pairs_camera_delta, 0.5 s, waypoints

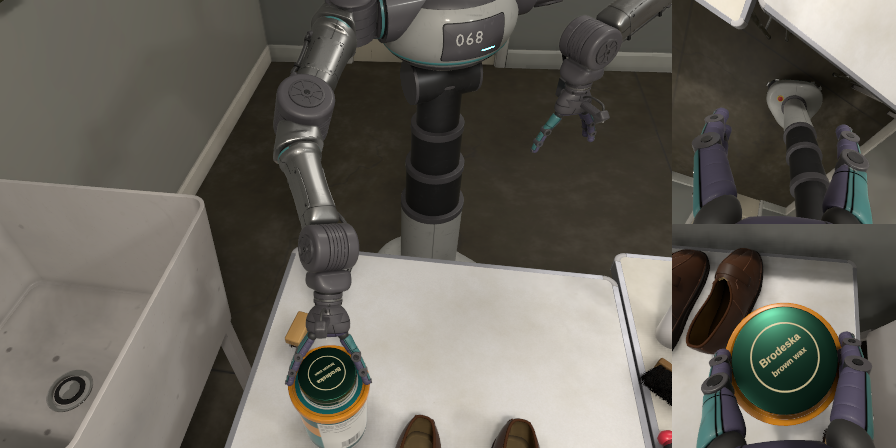R -11 200 683, 0 99 11, -100 -1 4, 83, tips 0 -51 96, 8 49 97, -8 49 97. L 377 -139 867, 8 70 71, -96 24 -13, 83, tips 0 50 96, 8 -49 97, -8 -49 97. Camera 766, -8 -70 -71

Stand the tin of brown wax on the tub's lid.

R: position x=+0 y=-49 z=-9 thumb thumb_x=+0 thumb_y=+1 thumb_z=+1 index index_x=+0 index_y=-1 index_z=+0 middle middle_x=+0 middle_y=-1 middle_z=+0 | L: position x=+0 y=+0 z=+0
